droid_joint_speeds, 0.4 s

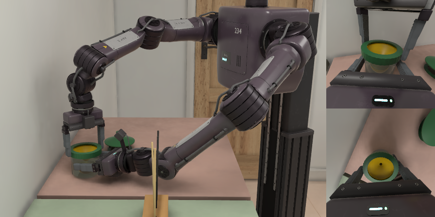R joints 93 -9 -121 32 -75 28 30, 630 -33 932, 0 0 -100, -97 -25 0, 99. L joints 65 28 -117 76 34 -3 -102, 625 -27 893, 66 -73 -17, -74 -67 0, 89. Torso joints 758. Base. Camera 847 1138 1406, -36 -89 -28, -93 38 0

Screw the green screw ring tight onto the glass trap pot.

[0.08, 0.01, -0.08, 0.08, 0.02, 0.11, 2.10, 0.19, 0.06, 0.04, 0.00, 0.09, -0.03, -0.03, 0.00, 0.25, -0.025, 0.000, 0.000, 0.000]
